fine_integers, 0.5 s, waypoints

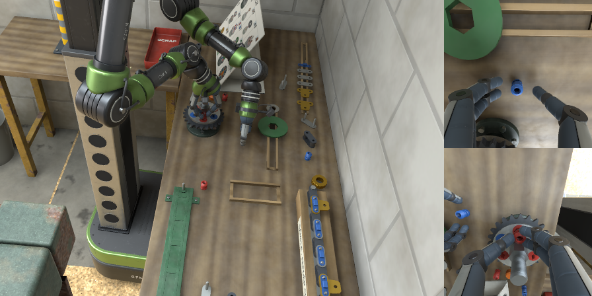R 230 -29 919, 0 0 -100, -98 -19 0, 9, tips 0 -14 145, 12 11 147, -12 14 147. L 374 -38 851, 1 0 -100, -5 -100 0, 50, tips 0 33 146, 12 -33 147, -12 -35 147. Base. Camera 341 -1113 1894, -2 69 -72, 99 12 8
22982,-2913,91911,-24259,19926,-3,916,0,-1397,14494,1151,1100,14654,-1151,1360,14670,37378,-3847,85098,31377,-739,106,5017,0,3307,14589,1152,-3347,14704,-1151,-3493,14715,0,0,0

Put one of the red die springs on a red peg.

22982,-2923,91942,-24257,19926,-2,0,0,-947,14294,1151,750,14504,-1152,812,14472,37382,-3844,85102,31380,-741,105,2502,0,2077,14491,1151,-2090,14600,-1152,-2169,14612,4,5,2
